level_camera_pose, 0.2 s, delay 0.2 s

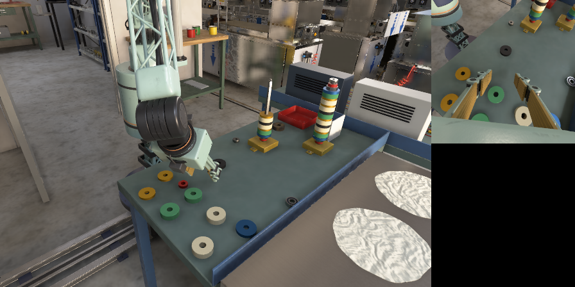R -33 529 699, 21 81 55, 94 0 -35, 71. Camera 609, 1 52 85, 100 -2 0
R492632425521581555594500465071

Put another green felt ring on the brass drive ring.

R485636416518582554595500468071
